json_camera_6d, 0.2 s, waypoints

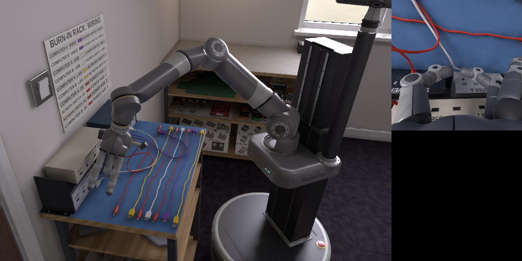R -305 145 1119, -29 85 43, -5 44 -90, 14, tips 0 -20 158, 30 122 159, 0 17 160, -30 121 161. Base. Camera 756, 3 -85 -52
{"arm": {"position": [-0.305, 0.145, 1.119], "rotation": [0.955, 0.283, 0.088, -0.047, 0.437, -0.898], "gripper": 0.014, "thumb": [0.000, -0.020, 0.158], "index": [0.030, 0.122, 0.159], "middle": [0.000, 0.017, 0.160], "ring": [-0.030, 0.121, 0.161]}, "base": [0.000, 0.000, 0.000]}

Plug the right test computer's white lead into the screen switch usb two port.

{"arm": {"position": [-0.312, 0.159, 1.138], "rotation": [0.955, 0.284, 0.089, -0.046, 0.436, -0.899], "gripper": 0.014, "thumb": [0.000, -0.019, 0.158], "index": [0.030, 0.125, 0.157], "middle": [0.000, 0.018, 0.160], "ring": [-0.030, 0.124, 0.158]}, "base": [0.000, 0.000, 0.000]}
